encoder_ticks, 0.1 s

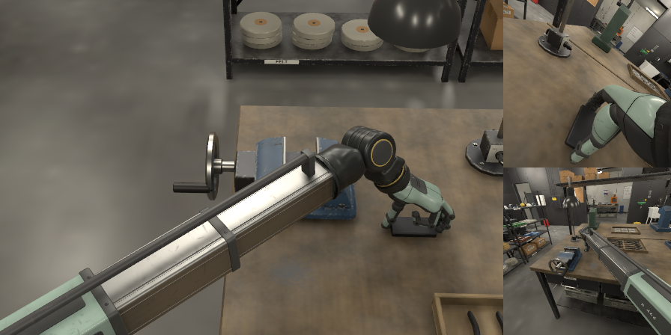R joints 7 95 177 177 -24 -66 42, 883 -159 866, 0 0 -100, 71 -71 0, 86, tips 15 -3 125, 23 97 125, 6 98 125, -10 40 66. Torso joints 493. Camera 98 -569 1796, 49 54 -68, 74 -68 -1
2128,3130,177,177,1779,1293,2524,86,15,-3,125,23,97,125,6,98,125,-10,40,66,493

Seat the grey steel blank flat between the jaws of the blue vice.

2128,3130,176,176,1779,1293,2524,84,15,-4,125,23,99,125,6,93,125,-10,40,66,493
